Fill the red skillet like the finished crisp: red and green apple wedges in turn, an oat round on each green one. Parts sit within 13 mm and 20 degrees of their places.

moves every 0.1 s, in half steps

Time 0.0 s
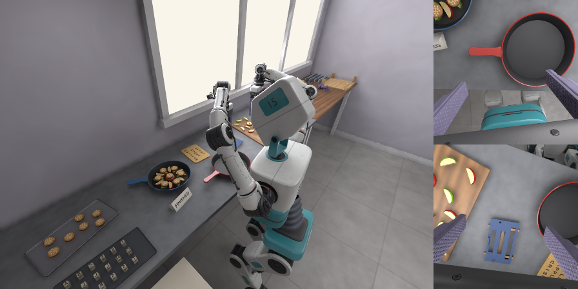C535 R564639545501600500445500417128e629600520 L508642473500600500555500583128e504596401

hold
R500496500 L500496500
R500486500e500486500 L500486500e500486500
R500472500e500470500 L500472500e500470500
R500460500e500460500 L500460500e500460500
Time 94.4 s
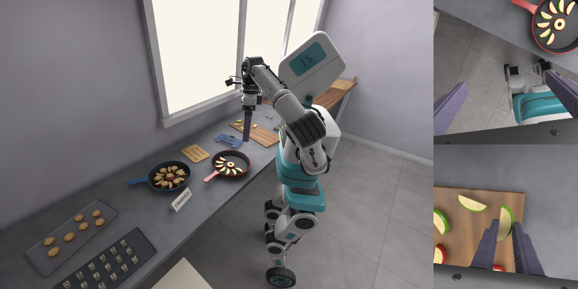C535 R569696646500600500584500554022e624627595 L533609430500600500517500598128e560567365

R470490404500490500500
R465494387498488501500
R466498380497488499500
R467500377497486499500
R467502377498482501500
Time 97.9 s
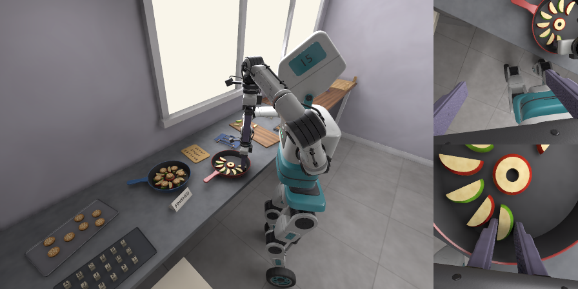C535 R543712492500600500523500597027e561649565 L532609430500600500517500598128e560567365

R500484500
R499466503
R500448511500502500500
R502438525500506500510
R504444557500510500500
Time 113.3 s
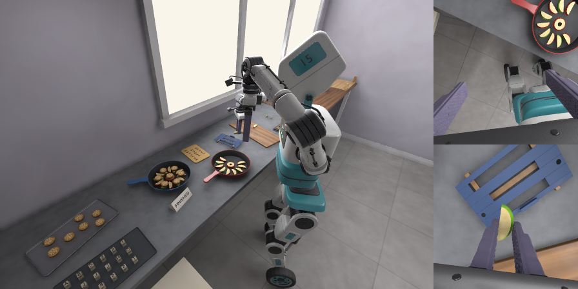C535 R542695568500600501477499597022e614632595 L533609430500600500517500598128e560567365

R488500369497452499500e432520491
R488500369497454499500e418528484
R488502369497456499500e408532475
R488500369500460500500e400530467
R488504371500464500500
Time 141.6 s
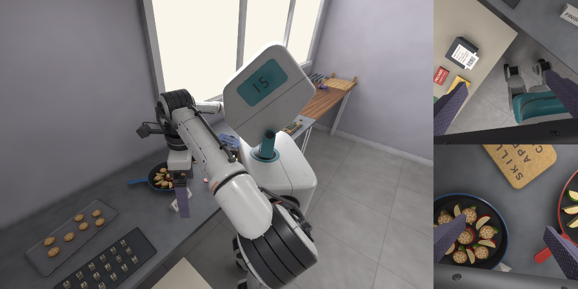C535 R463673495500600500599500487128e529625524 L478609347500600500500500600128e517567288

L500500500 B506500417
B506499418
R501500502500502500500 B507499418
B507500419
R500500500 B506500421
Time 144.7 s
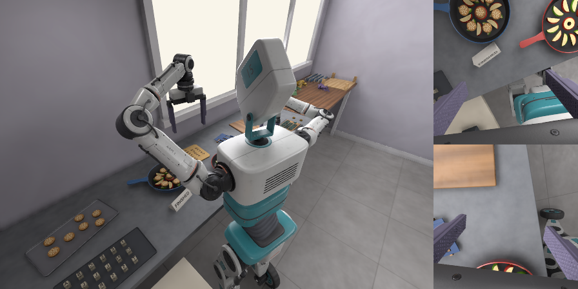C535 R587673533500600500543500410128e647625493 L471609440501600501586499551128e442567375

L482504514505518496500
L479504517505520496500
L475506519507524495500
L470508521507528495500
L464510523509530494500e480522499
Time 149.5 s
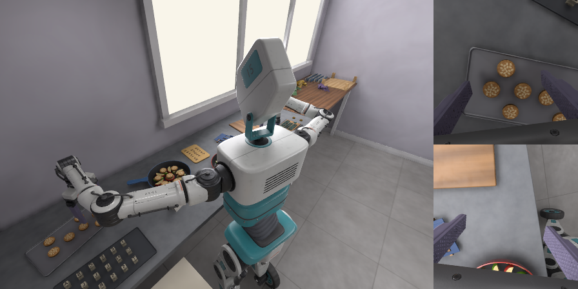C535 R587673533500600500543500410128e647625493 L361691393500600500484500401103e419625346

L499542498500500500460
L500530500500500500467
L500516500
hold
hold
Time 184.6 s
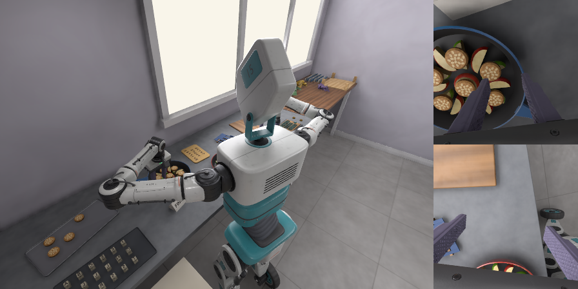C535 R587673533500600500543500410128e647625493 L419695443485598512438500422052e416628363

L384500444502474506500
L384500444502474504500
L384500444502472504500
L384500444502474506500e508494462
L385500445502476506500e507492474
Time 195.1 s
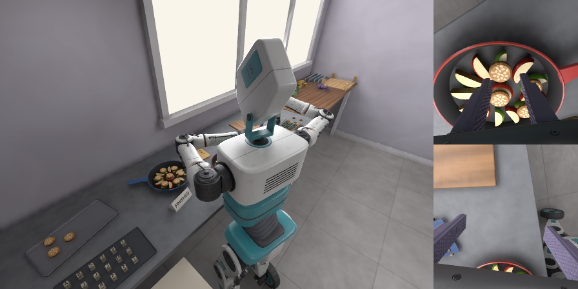C535 R587673533500600500543500410128e647625493 L526699480487596524411500455047e462633442

L412470480500494500500
L394482472500494500500
L383492468498492501500
L380500465498488501500
L379502463498486501500
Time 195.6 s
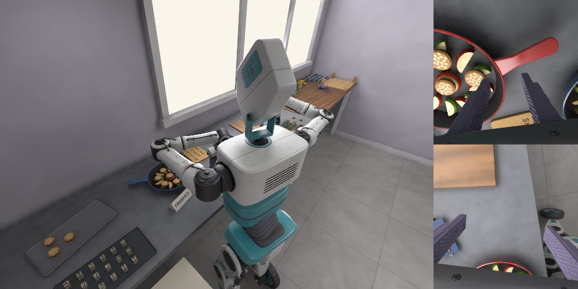C535 R587673533500600500543500410128e647625493 L496694472486596524414500448052e437630425

L380502460498484501500
L382500460498484501500
L381500458498482501500
L382500455498478501500
L383500452498476501500e463488392
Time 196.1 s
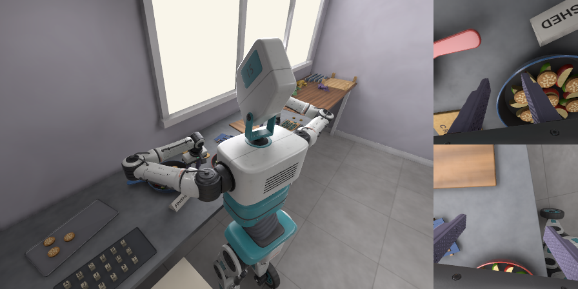C535 R587673533500600500543500410128e647625493 L463694459483596520424500434052e419630395

L383500451498476501500
L385500450498476501500
L386500447498476501500
L387500445498476501500
L389500444498476501500
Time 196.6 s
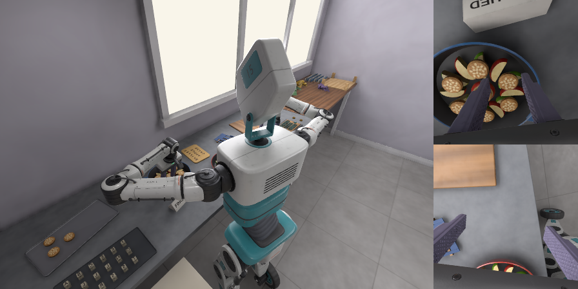C535 R587673533500600500543500410128e647625493 L431694444479597515441500419052e415628365

L390500441499476498500
L391500439499476498500
L392500436498474501500
L392500436498474501500
L394500435500476500500
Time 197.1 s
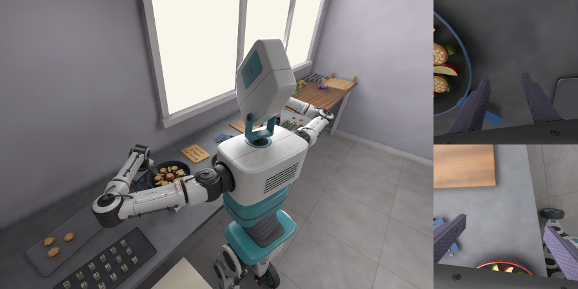C535 R587673533500600500543500410128e647625493 L401694427478597509463500407052e419627346

L395500433500478500500
L396500430498478501500
L398500429498478501500
L399500427500480500500
L399500427501484502500
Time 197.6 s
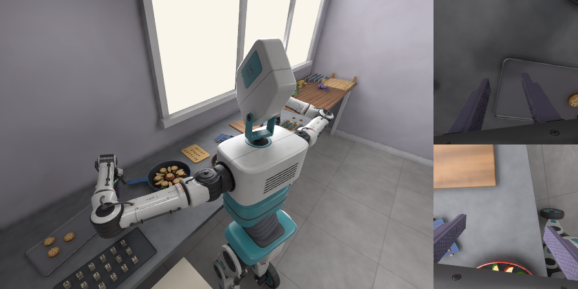C535 R587673533500600500543500410128e647625493 L372695406478598504483500402052e423627338

L400500424499486503500
L404500423498486501500
L404502423500488500500
L406502424501490502500e491496521
L420504431499492503500
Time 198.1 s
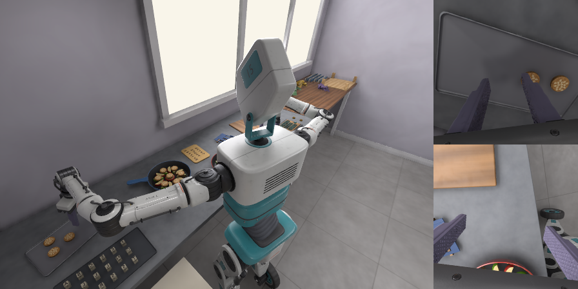C535 R586673533500600500543500410128e647625493 L345695384478598502495500400052e421627340

L434508445
L455514464499498503500
L475514480
L488508492
L496502500
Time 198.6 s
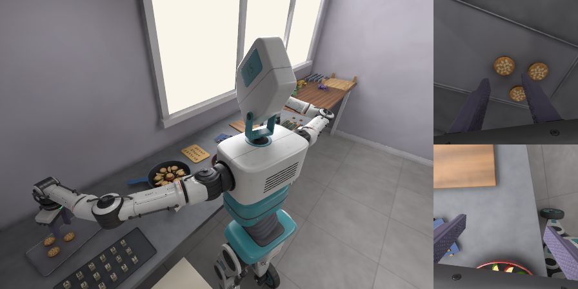C535 R587673533500600500543500410128e647624493 L334698374478597500497500400052e419628346

hold
hold
L501514502
L501528502
L501542502
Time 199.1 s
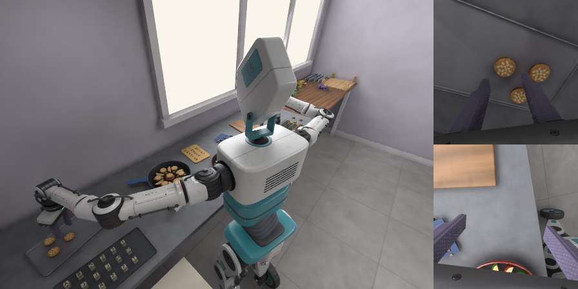C535 R587673533500600500543500410128e647624493 L334701374477597500497499400052e419629346

L498550501
L500544500
L500532500
L500520500
L500514500
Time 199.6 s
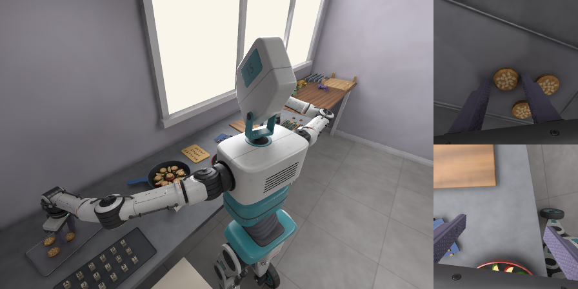C535 R587673533500600500543500410128e647624493 L334711374477597500497500400052e419632348

L500508500
hold
L500500500
L500500500500498500497
hold
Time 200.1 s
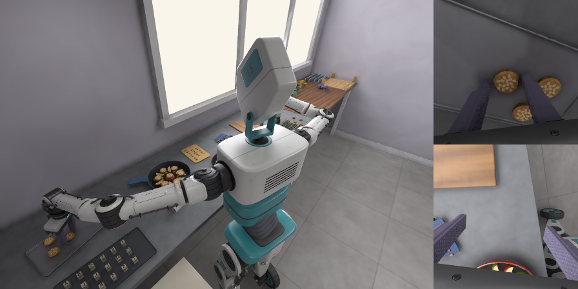C535 R587673533500600500543500410128e647624493 L334712374477597500498500400051e419632349

hold
L500500500500500500497
hold
L500500500500500500497
hold
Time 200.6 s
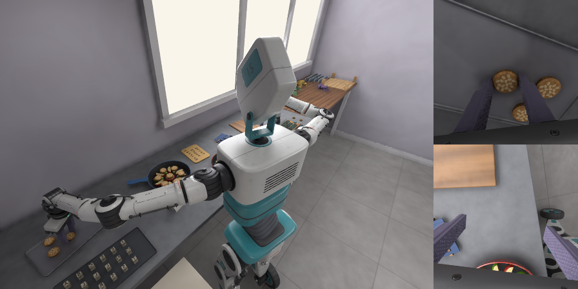C535 R587673533500600500543500410128e647624493 L334712374477597500498500400041e419632349

L500500500500500500497
hold
L500500500500500500497
hold
L500500500500500500497
L500500500500500500497
L500500500500500500497
L500498500500500500497
L500492500500500500497
L500482500500500500497
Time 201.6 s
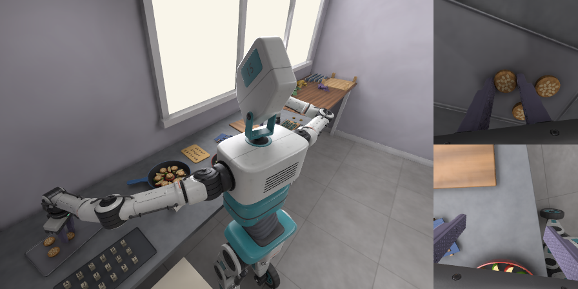C535 R587673533500600500543500410128e647624493 L334711374477597500498500400037e419632349

L500468500
L500456500500500500497
L500450500
L500456500500500500497
L500474500
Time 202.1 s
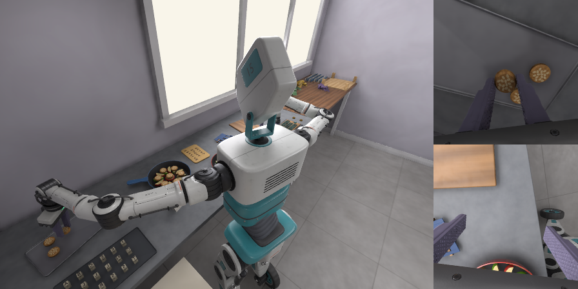C535 R587673533500600500543500410128e647624493 L334699374477597500498500400035e419629346

L500492500500500500497
hold
L500502500499500498497
L500500500
hold
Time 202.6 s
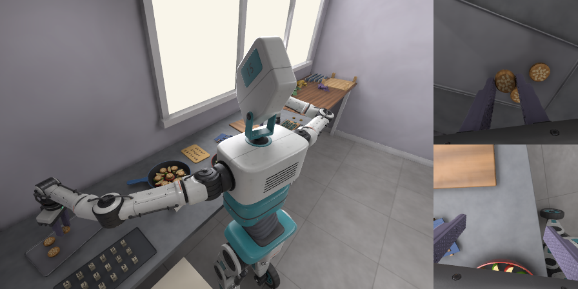C535 R587673533500600500543500410128e647624493 L334699374478598500498499400034e419629347

L502498499501500502497
L509490505501502502500
L519482514500504500500
L541480533500506500500
L565484547500506500500
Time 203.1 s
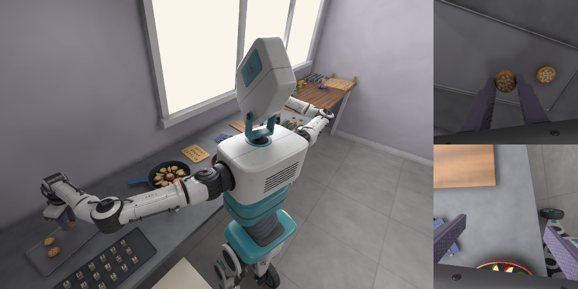C535 R586673533500600500543500410128e647624493 L341695380477597501495500400033e421627342

L585492560499510498500
L599498572499512498497
L605500578501514497500
L605500578501518497500
L604500576501520497500
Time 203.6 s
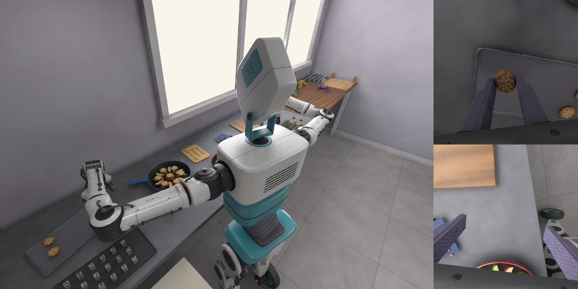C535 R587673533500600500543500410128e647624493 L368695400477597504481499402033e424626335

L605500578501522497500
L606502580499526498500
L606502580499528498500
L605500578501530497500e483504533
L604500576502532499500e482502540
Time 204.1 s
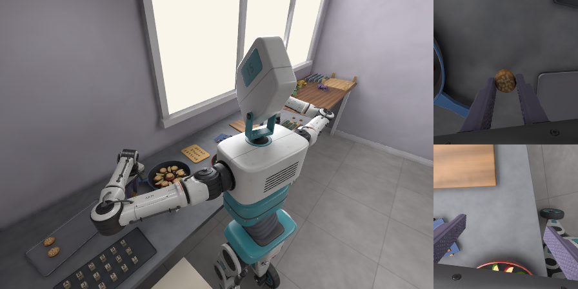C535 R586673533500600500543500410128e647624493 L397694422479597509456499410033e422627340

L605500578502532499500
L605502578499532498500
L604502576499532498500
L603500577501532497500
L604498576501532497500
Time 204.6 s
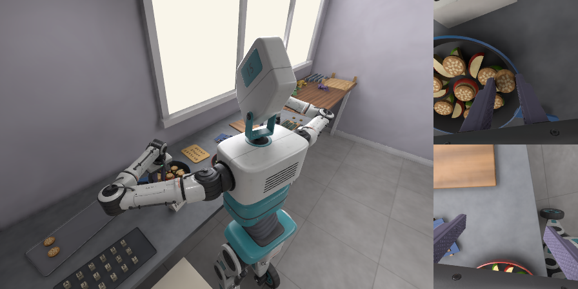C535 R587673533500600500543500410128e647624493 L426695444483597515431499428033e416630359

L605500578500532500500e494510597
L605500578500532500500e503506607
L603500579502532499500e511504608
L604500576502532499500e519506605
L604498576500532500500e528510605
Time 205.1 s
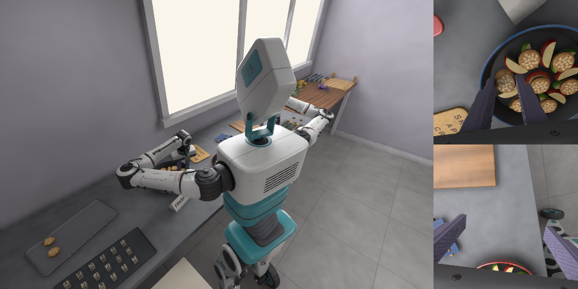C535 R587673533500600500543500410128e647625493 L455695466488597519412499453033e418633389

L604500576499530498500e539508605
L604500576501528497500
L604500576502526499500
L604500576502524499500
L604500576502522499500
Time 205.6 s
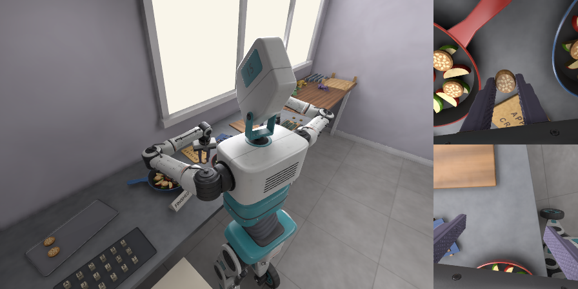C535 R587673533500600500543500410128e647624493 L484695488494598521403499477033e432634419

L604500576502520499500
L604500576502516499500
L602502575502514499500
L596510571502512499500
L587520566502508499500
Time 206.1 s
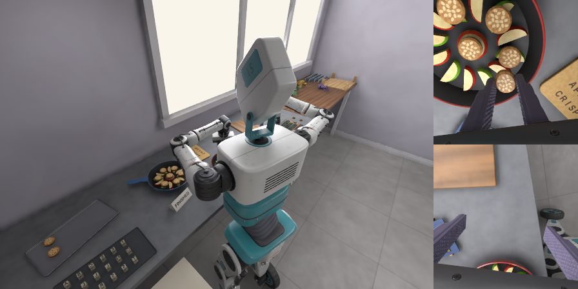C535 R587673533500600501543500410128e647624493 L512696509497598521400499490033e458634440

L565536547502506499500
L538544530
L515542515
L504534505
L501522502
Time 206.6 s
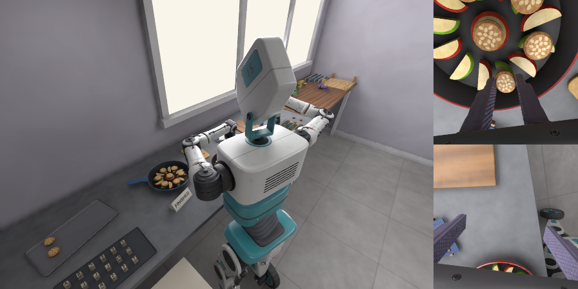C535 R586673533500600500543500410128e647624493 L520706515498598522400500492033e471639444

L500516500502500499514
hold
L498502501
hold
hold
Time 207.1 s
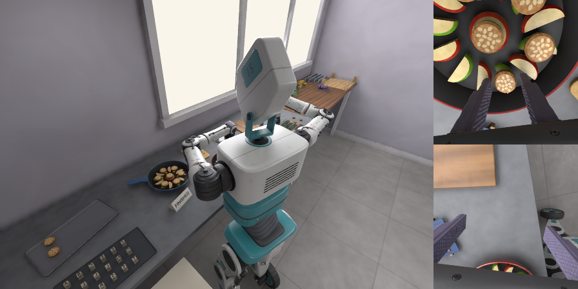C535 R587673533500600500543500410128e647624493 L520708515498597523400500492047e470640444

hold
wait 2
L500486500
L497468499
L487454490e480470499
L474450478498498501505
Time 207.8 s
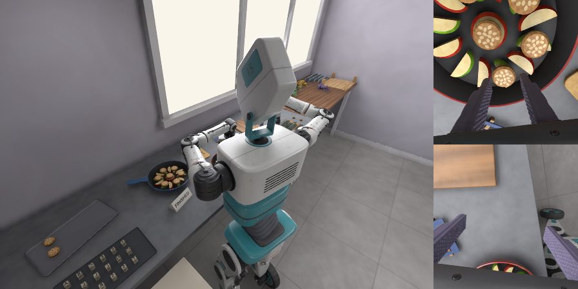C535 R587673533500600500543500410128e647624493 L519702514498597523400500492047e468636444

L449458460500496500500
L424470440500492500500
L406484428500490500500
L401496422500488500500
L398502419498484501500
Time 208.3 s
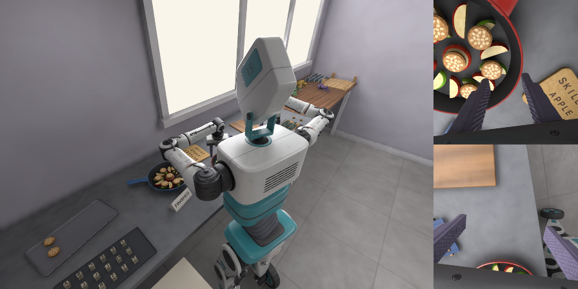C535 R587673533500600500543500410128e647624493 L498694497496597524401500485052e444634431

L398502419498482501500
L398502419498480501500
L395502418498478501500e425494401
L395502418500476500500
L397502417500472500500
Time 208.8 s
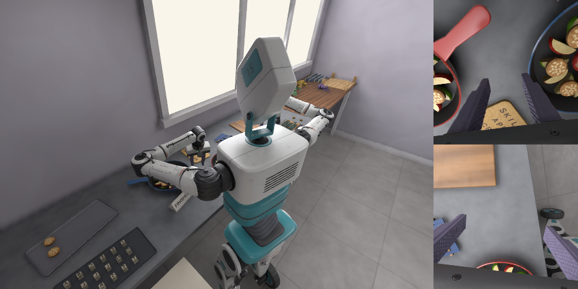C535 R587673533500600500543500410128e647624493 L470694474492597524406500466052e423634404

L398502419499470503500
L396500419499468503500
L396500419501468502500
L398502419501468502500
L398502419501466502500
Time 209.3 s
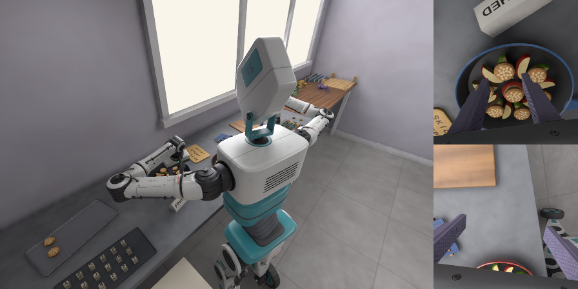C535 R587673533500600500543500410128e647624493 L441695451484596521421500439052e415632371

L398500419501466502500
L398500419501466502500
L398500419499466503500
L396500419499468503500
L398500419501468502500
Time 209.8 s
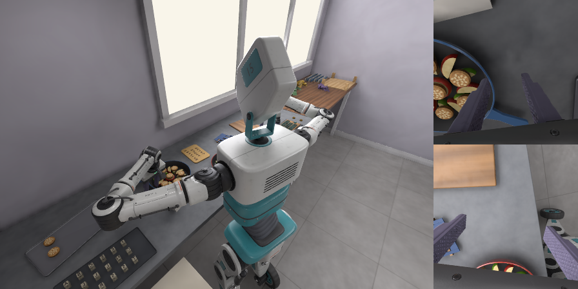C535 R587673533500600500543500410128e647624493 L413695428476596515444500417052e421628343

L398498419501466502500
L398498419501466502500
L398500419499468503500
L398500420500470504500
L398500420500472504500
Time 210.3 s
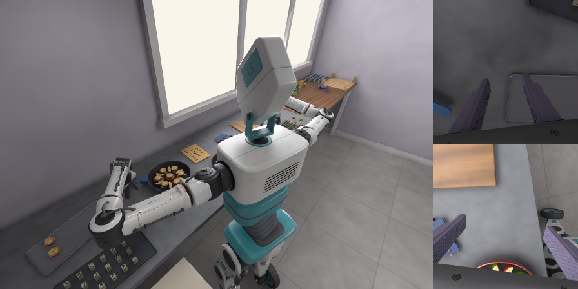C535 R587673533500600500543500410128e647624493 L384694405471595508473500404052e428623328

L398500419499472503500e510498483
L398500419501474502500e505502487
L398500420501478502500e502502495
L400498420499480503500e496502506
L398500420500484504500e491504515
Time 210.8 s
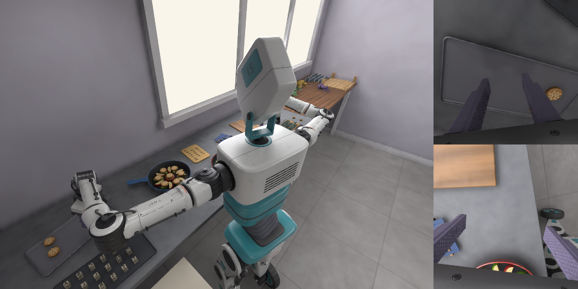C535 R587673533500600500543500410128e647624493 L356694381469595501496500400052e429623327

L398500420499486503500e486508523
L402502423499488503500
L412504432499490503500
L425508444499492503500
L448512463
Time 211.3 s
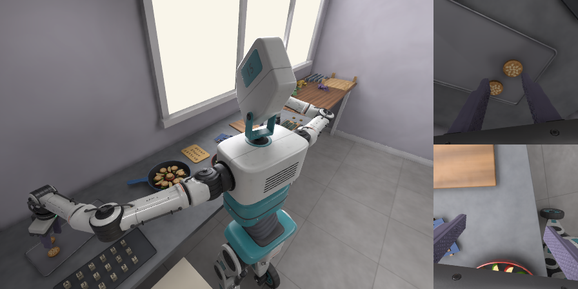C535 R587673533500600500543500410128e647624493 L331695360469595498507500400052e423626337

L470514480499498503500
L486508493
hold
hold
hold
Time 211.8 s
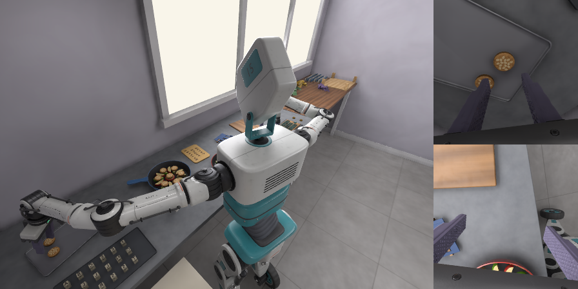C535 R587673533500600500543500410128e647624493 L327697357468595497508500400052e422628340

L500516500
L500530500
L501542502
L501548502
L501544502
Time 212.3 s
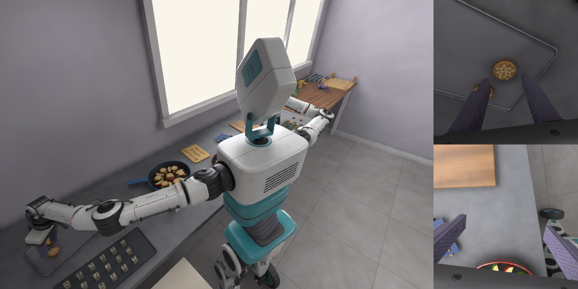C535 R587673533500600500543500410128e647624493 L327706357468595497508500400052e421630341

L498532501
L500520500
L500514500
L500508500
L500504500
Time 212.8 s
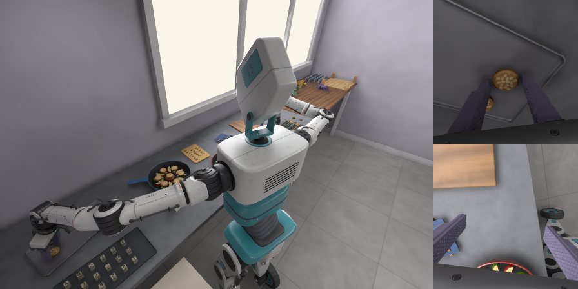C535 R587673533500600500543500410128e647624493 L327712358468595497508500400052e421631343

hold
hold
L500500500500500500497
hold
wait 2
L500500500500500500497
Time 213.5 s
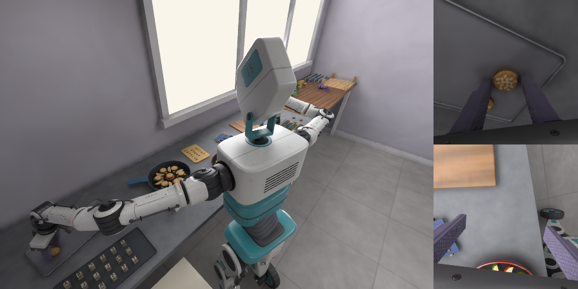C535 R587673533500600500543500410128e647624493 L327712358468595497508500400049e421632343

hold
L500500500500500500497
hold
L500500500500500500497
hold
L500500500500500500497
hold
